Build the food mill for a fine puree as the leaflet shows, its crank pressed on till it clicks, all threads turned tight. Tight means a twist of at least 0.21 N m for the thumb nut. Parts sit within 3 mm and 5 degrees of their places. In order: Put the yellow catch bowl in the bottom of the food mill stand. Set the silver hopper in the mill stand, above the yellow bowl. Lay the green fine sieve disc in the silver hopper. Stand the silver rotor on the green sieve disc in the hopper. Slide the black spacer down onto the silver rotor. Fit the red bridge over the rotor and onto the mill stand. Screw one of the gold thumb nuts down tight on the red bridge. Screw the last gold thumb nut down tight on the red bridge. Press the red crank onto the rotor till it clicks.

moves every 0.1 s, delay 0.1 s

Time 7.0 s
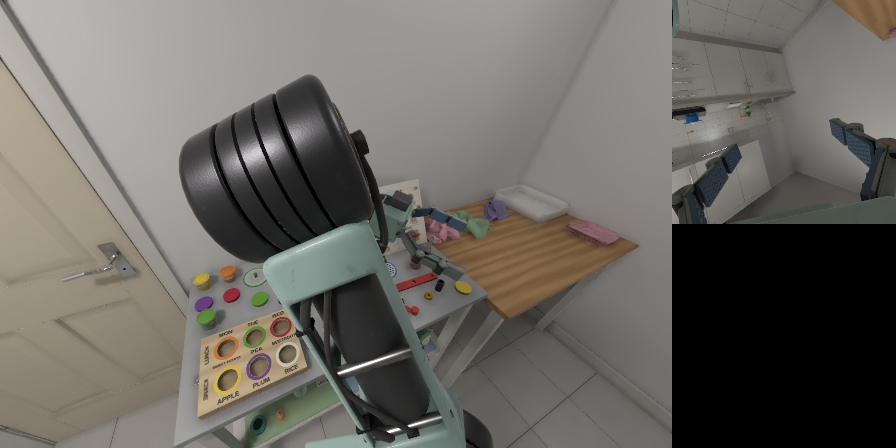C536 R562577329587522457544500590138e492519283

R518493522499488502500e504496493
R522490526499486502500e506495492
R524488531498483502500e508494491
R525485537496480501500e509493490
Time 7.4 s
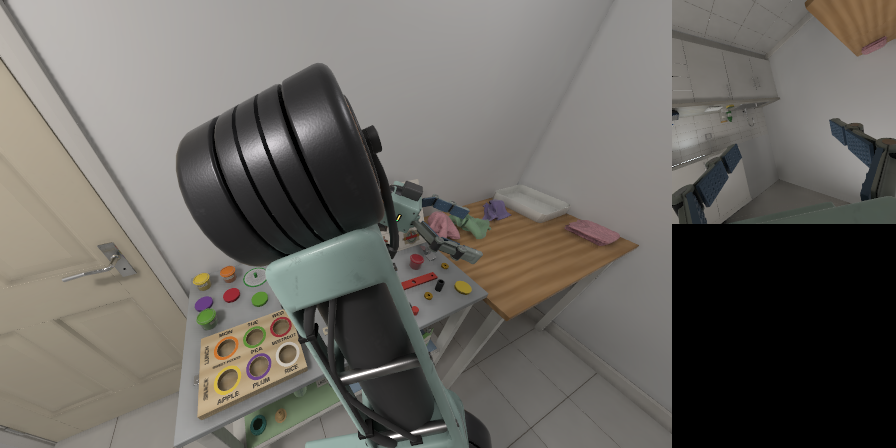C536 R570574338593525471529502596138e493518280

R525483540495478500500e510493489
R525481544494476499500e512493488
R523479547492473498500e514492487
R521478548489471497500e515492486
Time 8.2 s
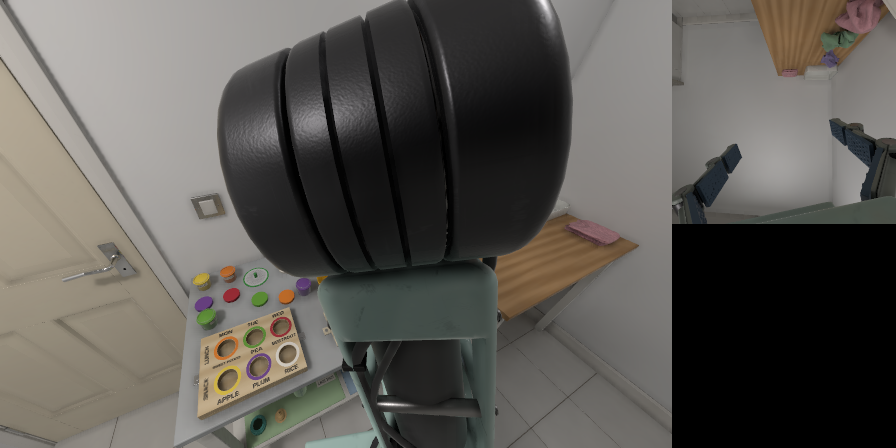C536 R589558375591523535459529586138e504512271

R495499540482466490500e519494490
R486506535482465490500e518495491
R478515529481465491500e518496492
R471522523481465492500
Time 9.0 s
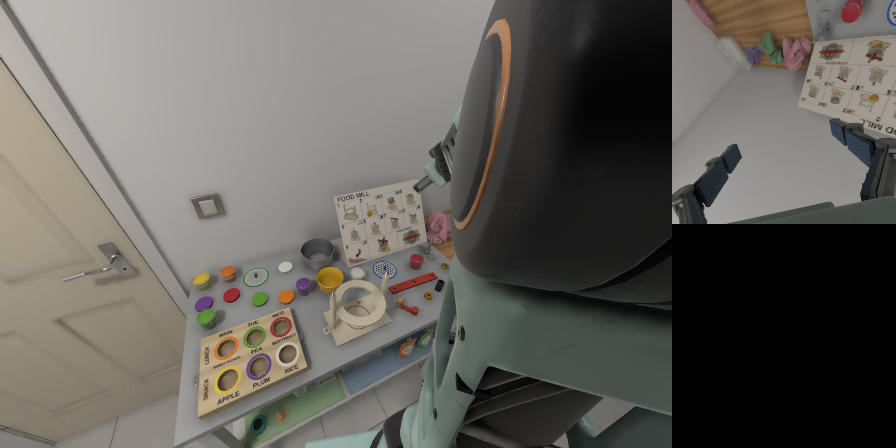C536 R576568399531545584432572487138e522508264

R507513496483469473500
R514516493484471472500
R517521490484471472500e523502510
R519526488483473474500e519503513
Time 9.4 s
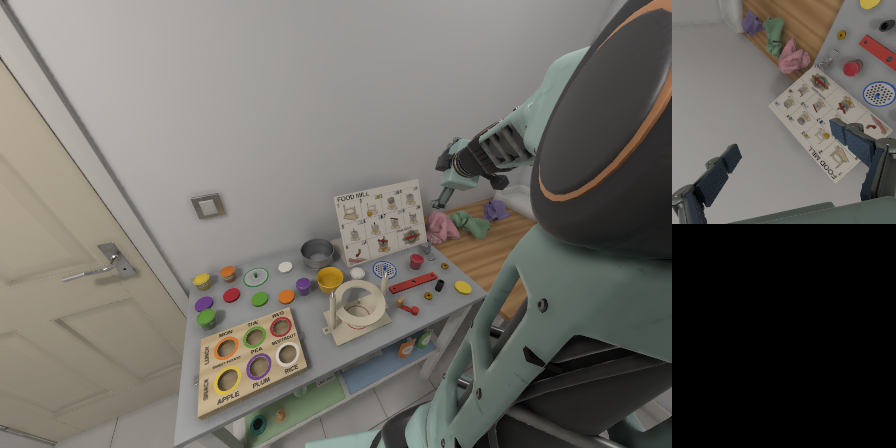C536 R577575398512560579481580442138e533508266

R521532484480471473500e517504516
R526532482481474476500e515504516
R525528480482477479500e512504515
R524526479483479482500e509504515
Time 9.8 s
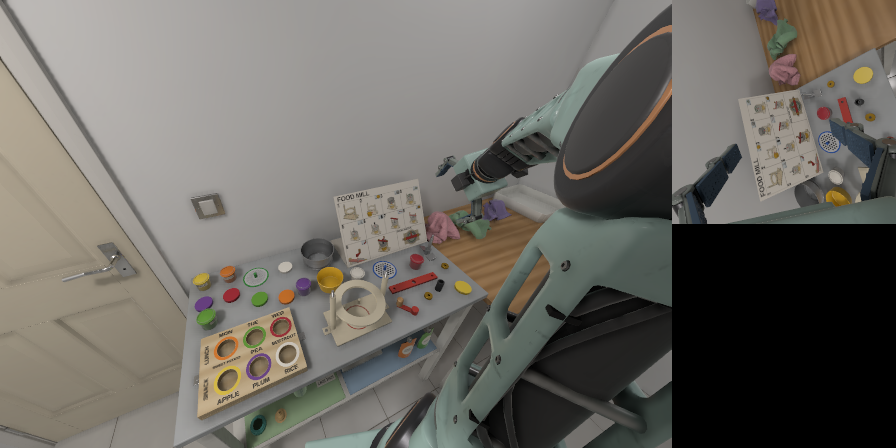C536 R586588391507576564536558427138e541509272

R524524479483481483500e507504514
R522520480484483485500e505504514
R520516480485485488500e503504513
R518513482487487490500e502503511
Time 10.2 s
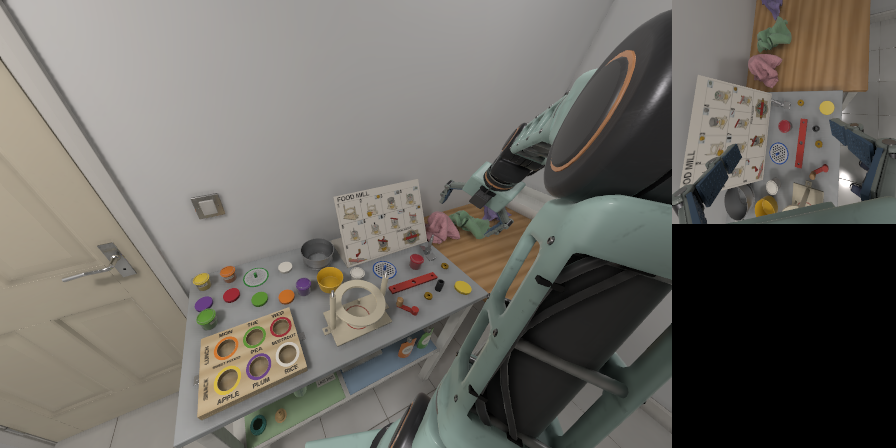C536 R596598382512588545569526432138e544511278

R516510485489490491500e502503509
R513507488490492493500e501502508
R509505491493494495500
R506503495496496497500
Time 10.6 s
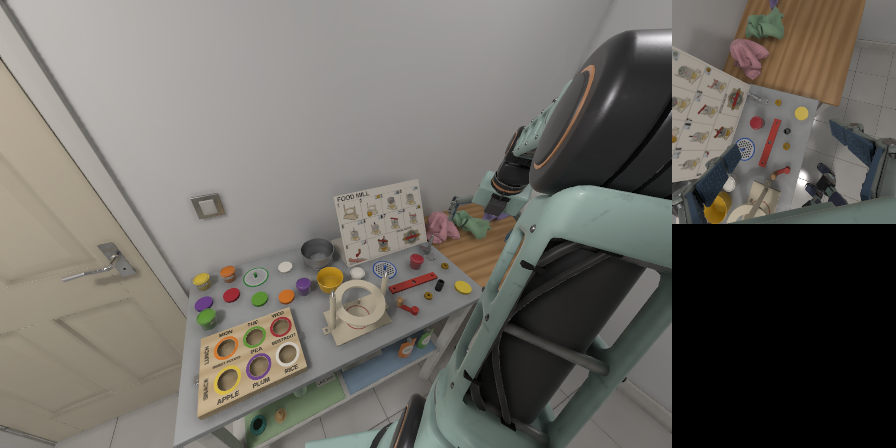C536 R603603375517593532582505442138e545512282

hold
hold
hold
R492502500499497499496
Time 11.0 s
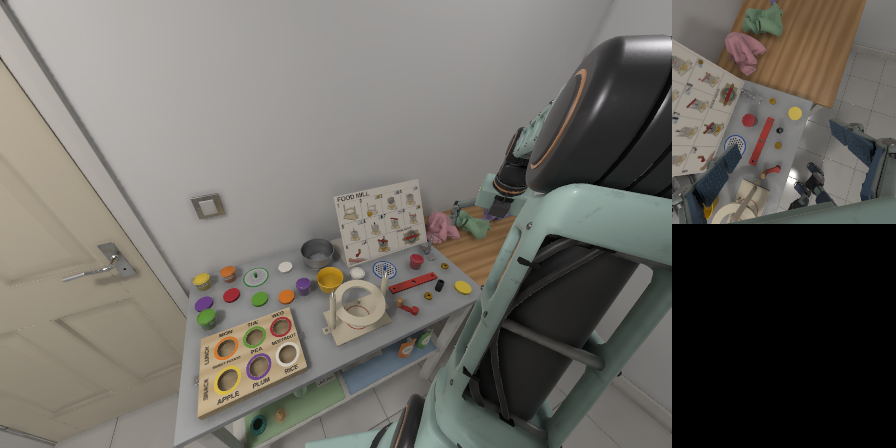C536 R605603374518594529584500445138e545513283

R481505499498492498486
R467508500498486497500
R455511500497480496484
R449512499496478496500
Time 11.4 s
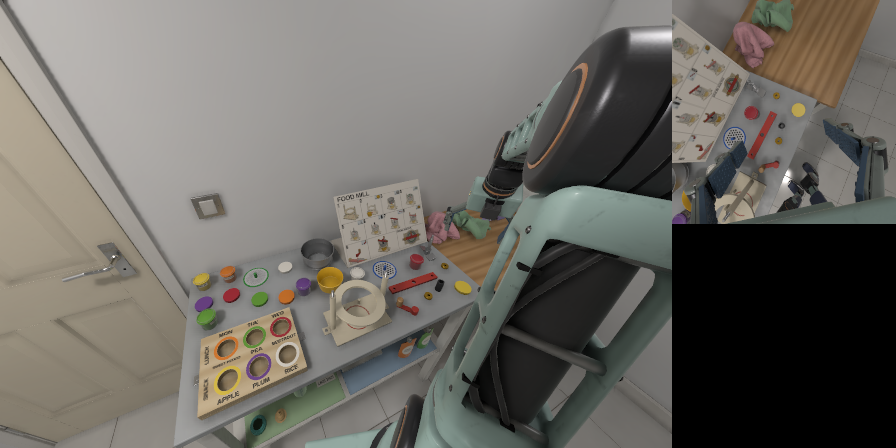C536 R597606374517594529590497456124e543512281

R448512500496477496484
R447513500496476496500
R448513500496477496484
R448515499496477496500
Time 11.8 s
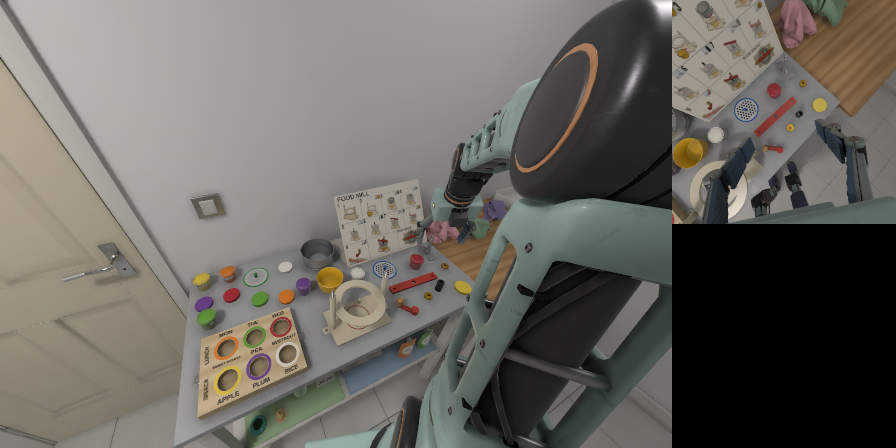C536 R574611374514595529599489490103e537510277

R448516500496476496484
R449517500496477497500
R450519500496477497484
R450520499496476496500
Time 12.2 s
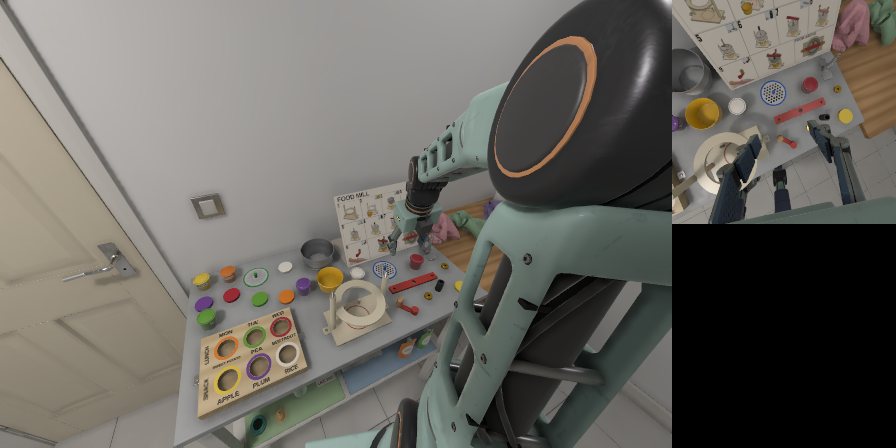C536 R551618374510596527595483526081e534510278

R450521499496476496484
R451522500496477496500
R451523500496477496485
R452523500496477496500
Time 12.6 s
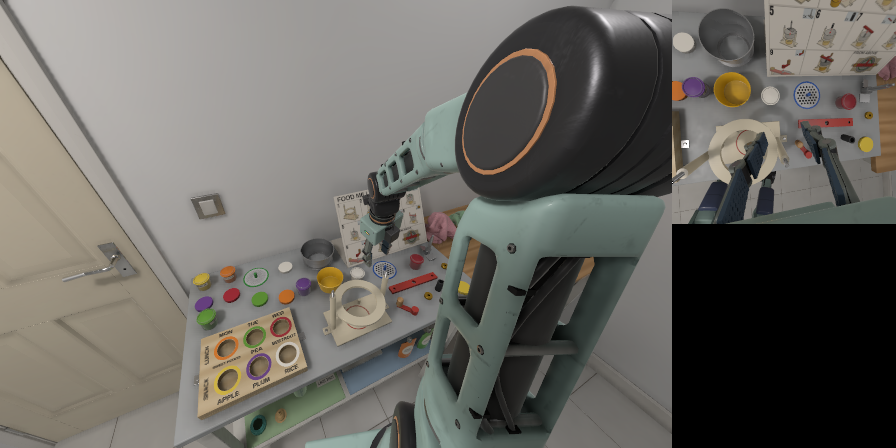C536 R529627374507597524578480559060e532511284

R452524499496477496484
R451525500496476496500
R452525500496476497486
R459523500497479497500
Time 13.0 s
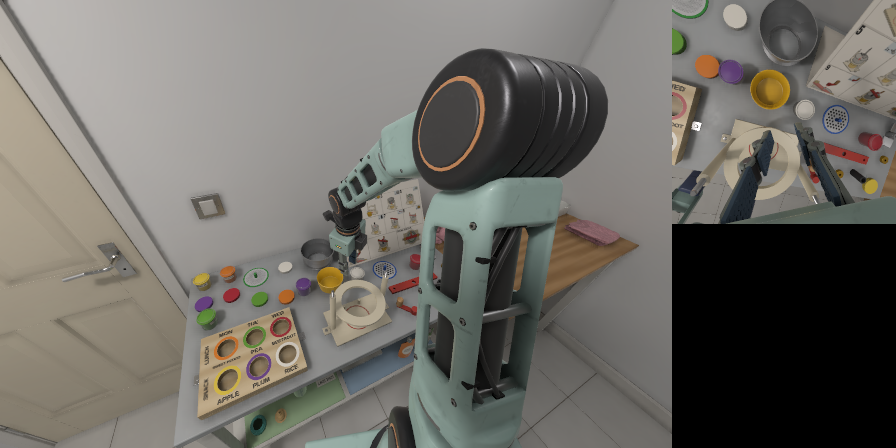C536 R508638374506598520551480584038e528515295

R467521500497483497500
R479519500498490499500
R491517501500497500500
R499510501
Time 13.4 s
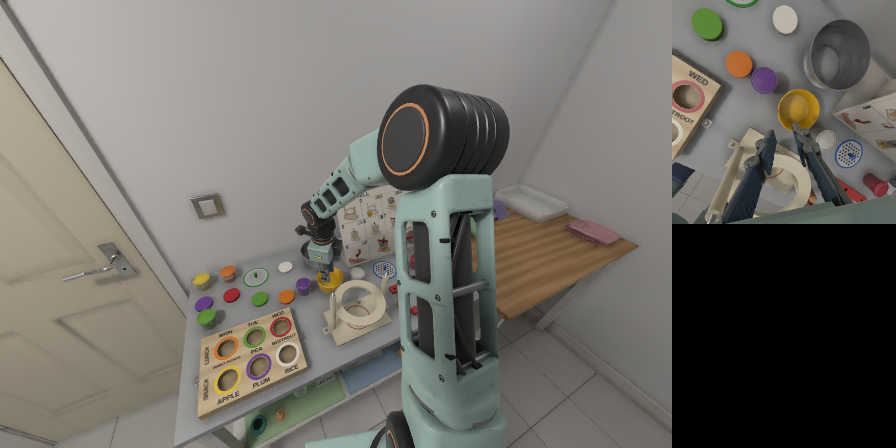C536 R493648374505598517527483595030e524521305

R500503500
hold
hold
R499509501500500500497
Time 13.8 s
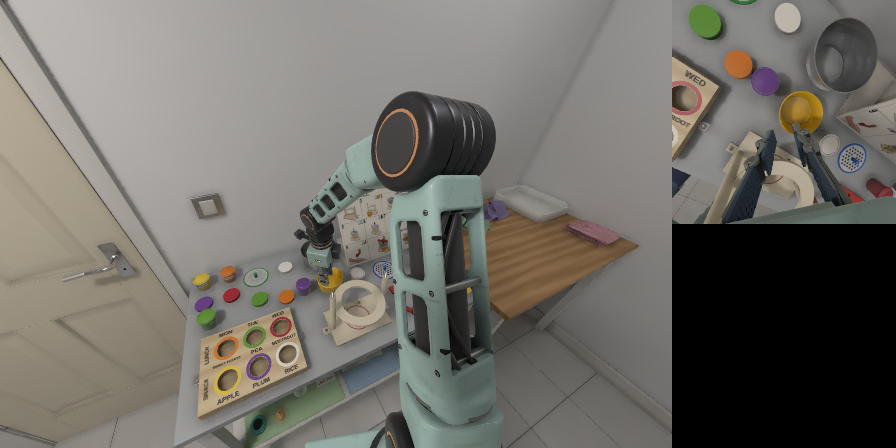C536 R493650374505598517527482595030e523522307

R498519503500499500492
R497529504
R498533505
R498529503500500501497
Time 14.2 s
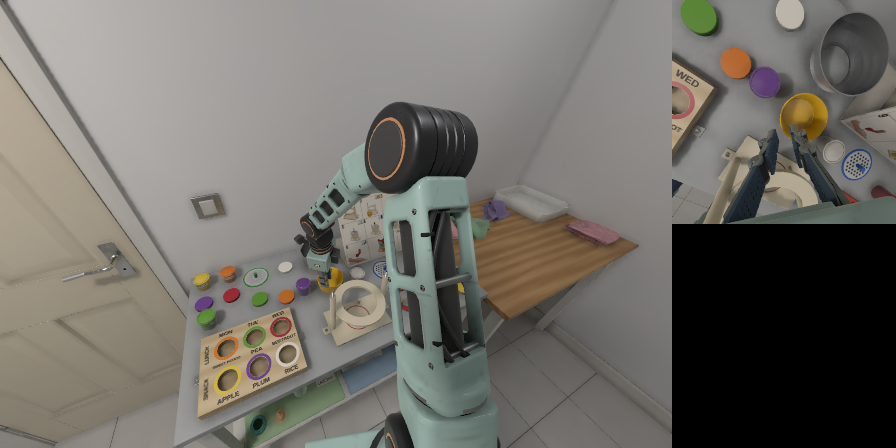C536 R492658375505598517526482595022e521526312

R500521502
R501510501
R500503501501500500500
hold
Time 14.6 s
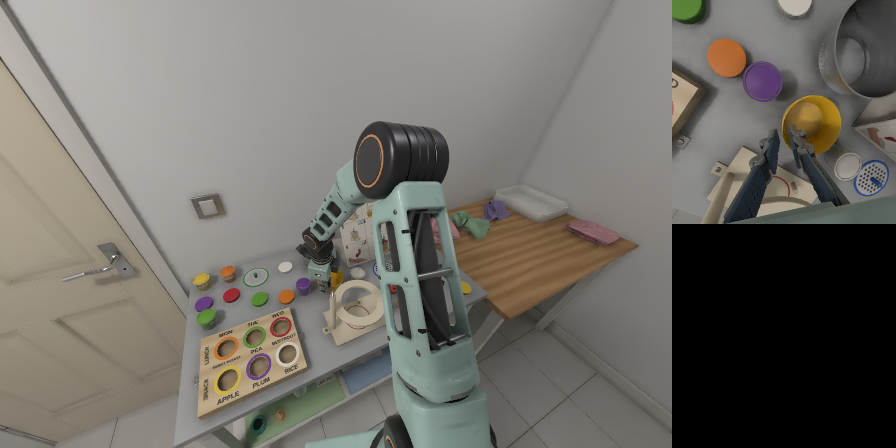C536 R492667376504598517527483595019e519531317

R500500499500500500481
hold
hold
hold
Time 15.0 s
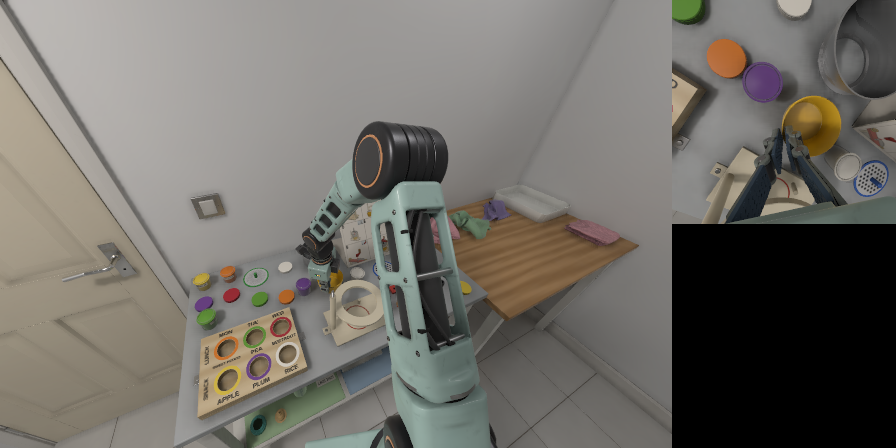C536 R491667376504598517527482595004e519530317

hold
hold
hold
hold
R500492500
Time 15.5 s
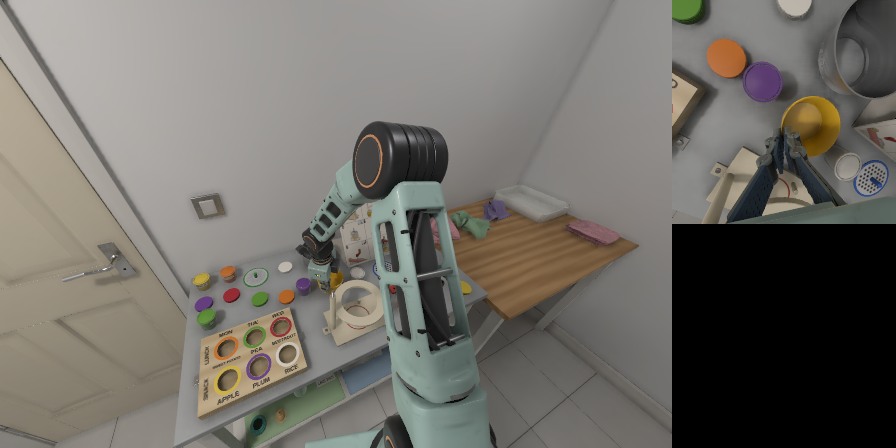C536 R492667376504598517527482595003e519530317

R500482499
R503468496500499500500
R507457493500497500500
R510452490500496500500
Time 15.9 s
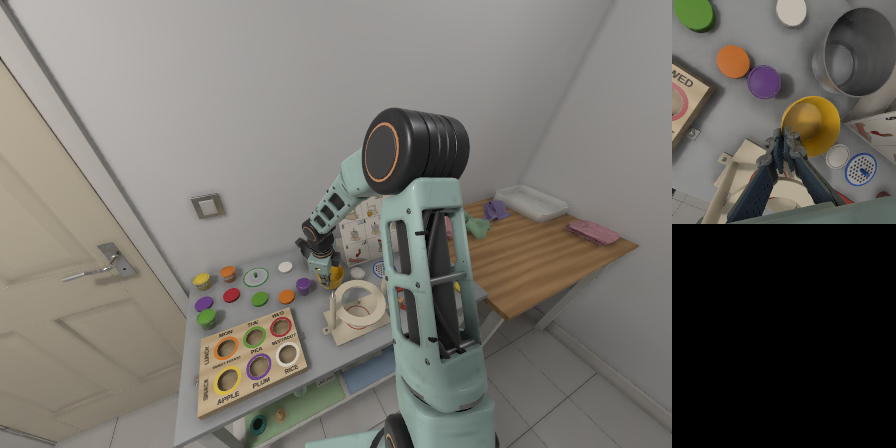C536 R492657375504598518526482595003e521526313

R513452486500495500500
R519458479499494500500
R525466473499494500500
R531479467499494500500
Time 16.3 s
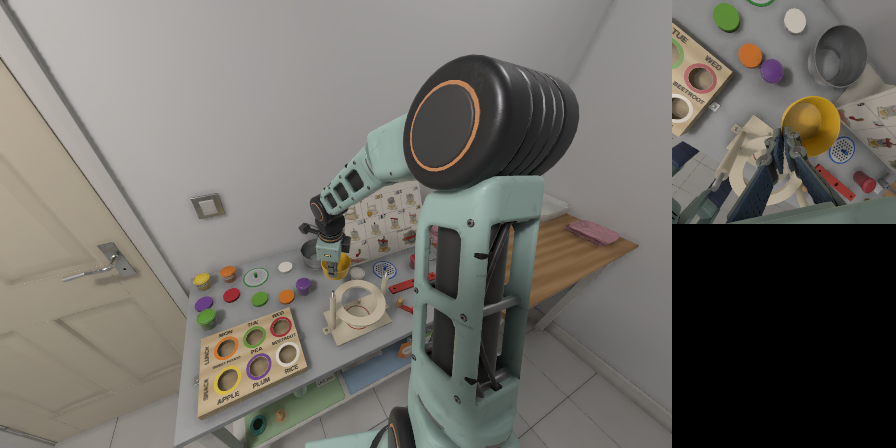C536 R499638368502598518518482597003e528516296

R534490464499494500500
R534495464499495499500
R531497465499496499500
R522499472500497500500
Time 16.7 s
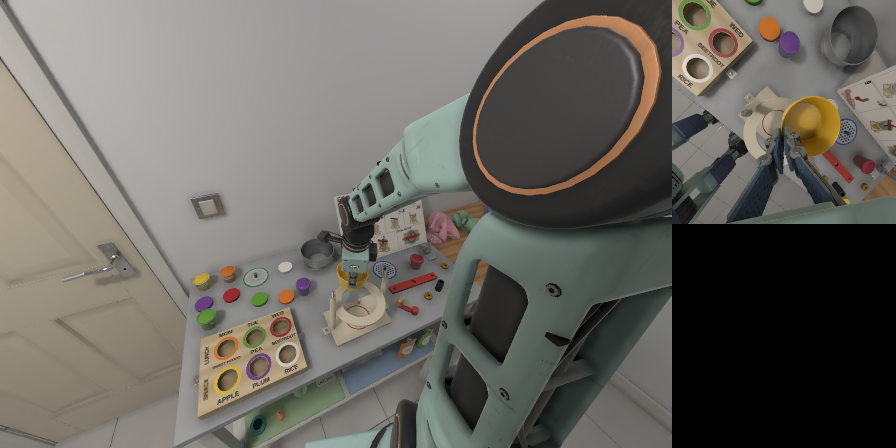C536 R514633352501598518510482598003e530509275

R512500482500498500500
R505500491
R502500497499500499500
R500500500
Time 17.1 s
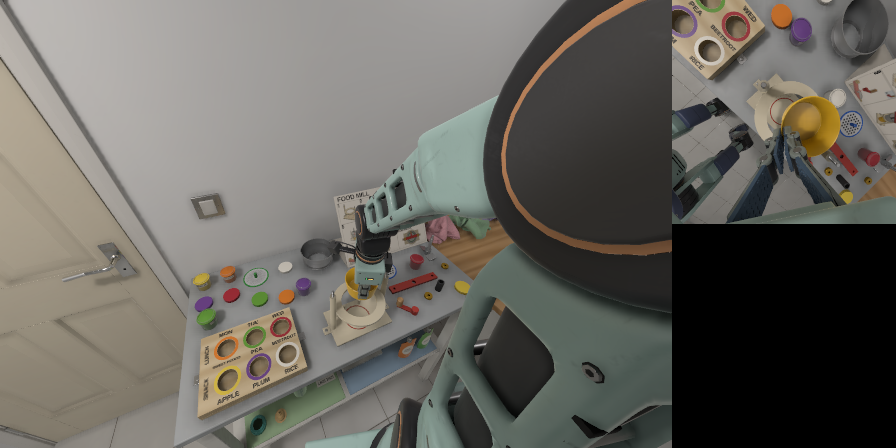C536 R519633345501598518507482598003e527508265

hold
B499500501
B494496506
B483489516
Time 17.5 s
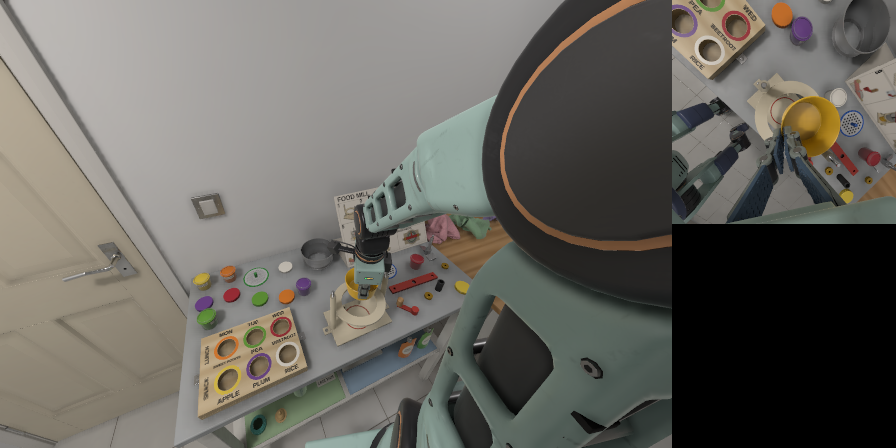C536 R518633345501598517507483598003e527508265

B471481527
B461475537
B455470544
B452468547
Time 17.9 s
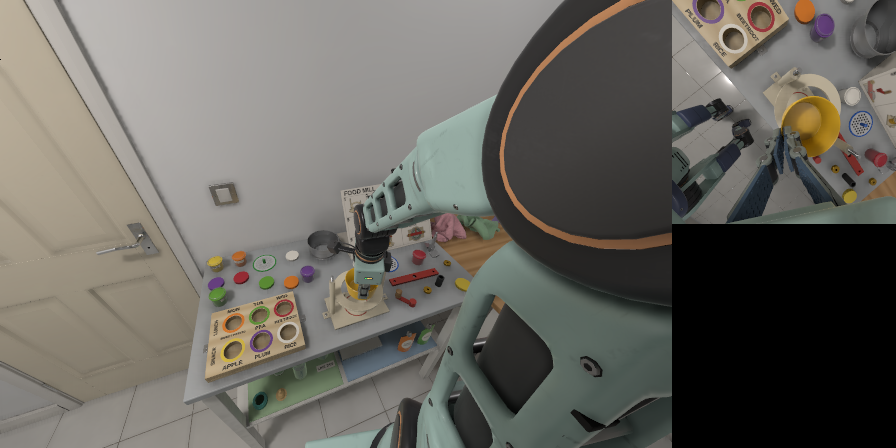C536 R518633345501598517507483598003e526508268

B450466548
B453468546
B460473539
B468479532
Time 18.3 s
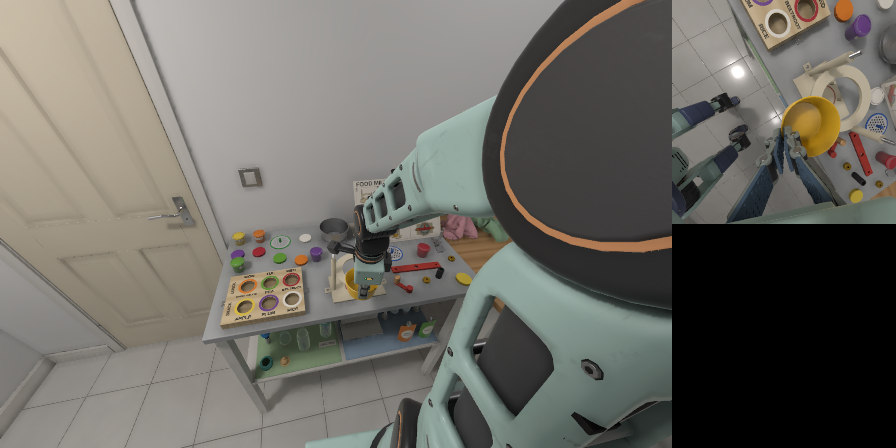C536 R518633345501598518507482598003e525508268

B478486522
B490494510
hold
hold
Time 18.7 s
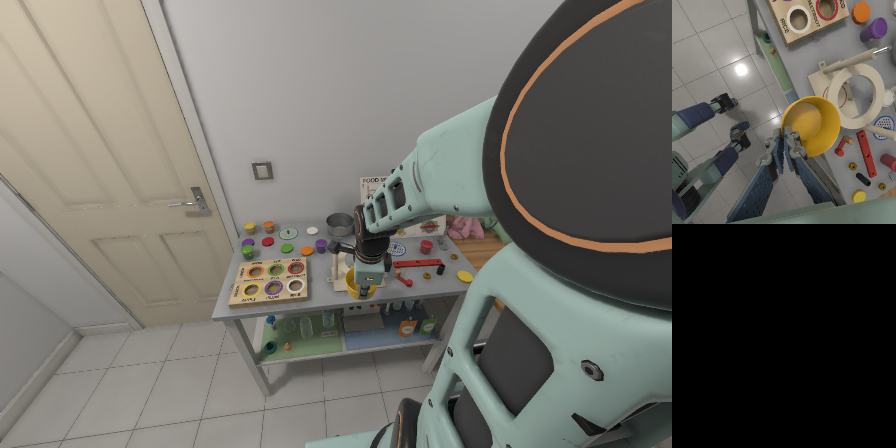C536 R518633345501598518507482598003e527508266

hold
hold
hold
hold
R500507500
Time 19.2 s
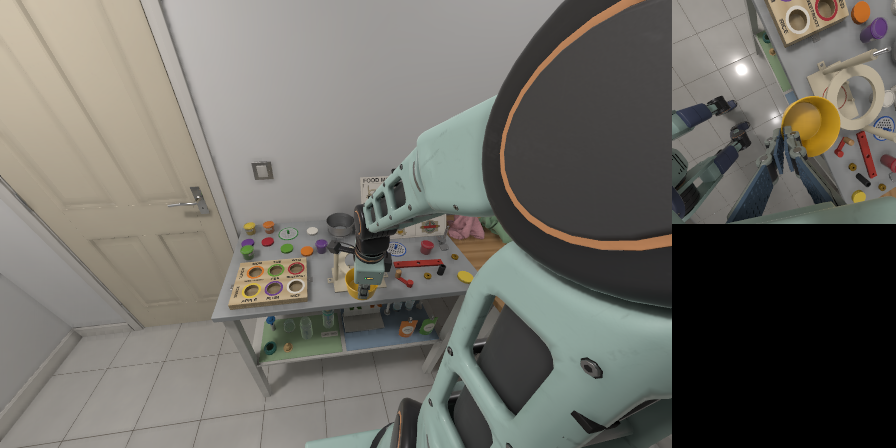C536 R518633345501598518507482598003e527508265

R501517500
R501530500
R502541500
R501545501
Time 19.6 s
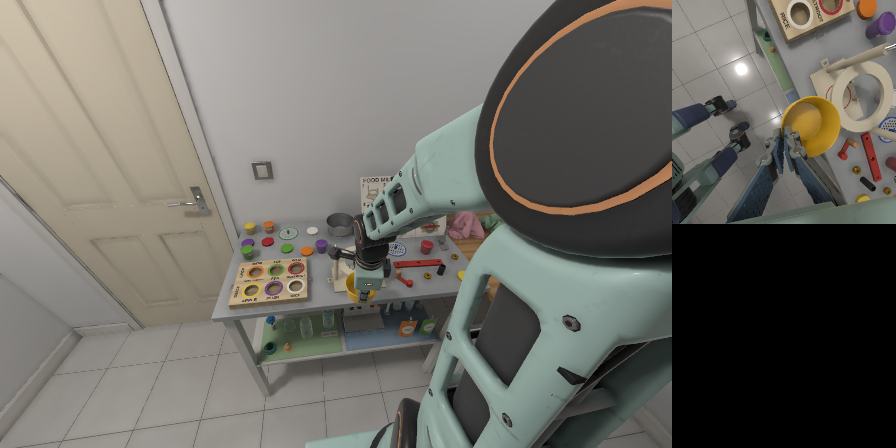C536 R519640345501598517507483598003e530509272

R501542505
R502533514
R502523523
R502513523
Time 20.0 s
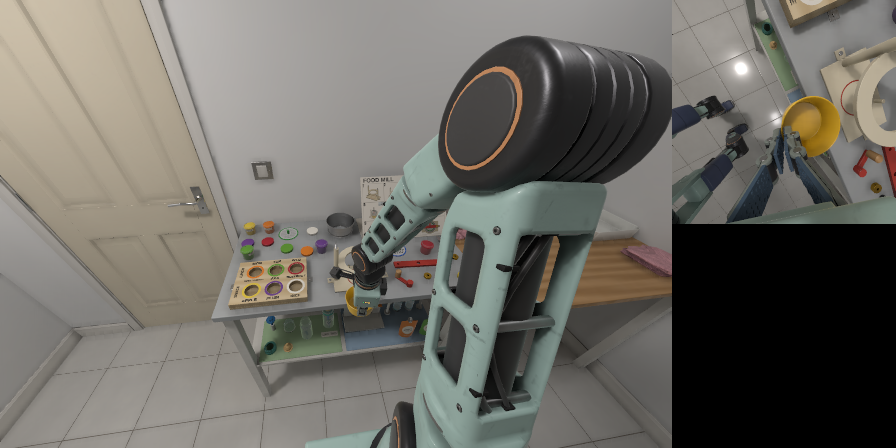C536 R519658348501599517507483598003e533514292

R501506518
R501502510
hold
hold
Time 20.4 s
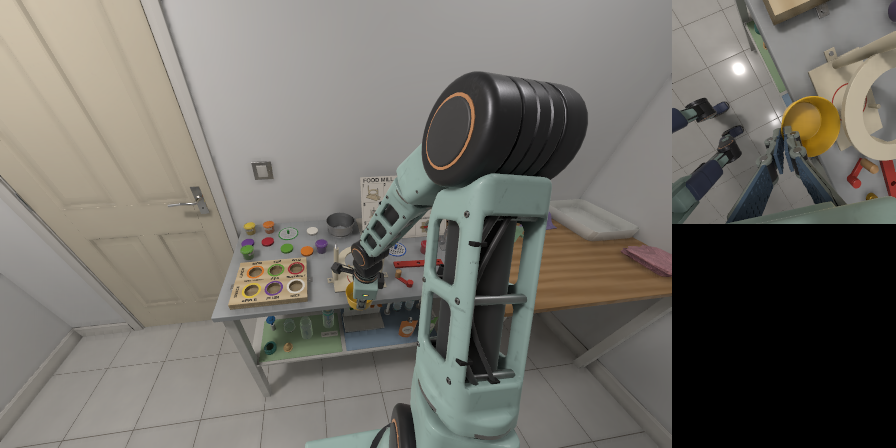C536 R520662355501599517507483598003e534518300

hold
R500500507
R500502516
R500503522501501500500
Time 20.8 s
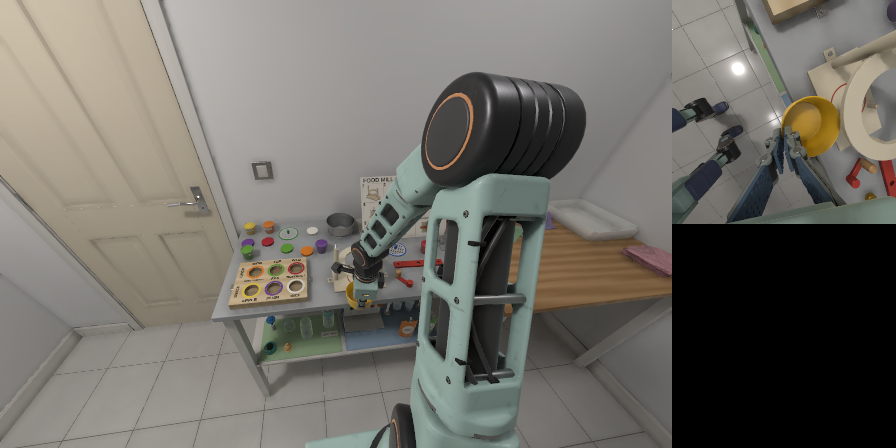C536 R520662357501598518507482598003e534518301

R501503524
R501503524
R501504522
R500505515
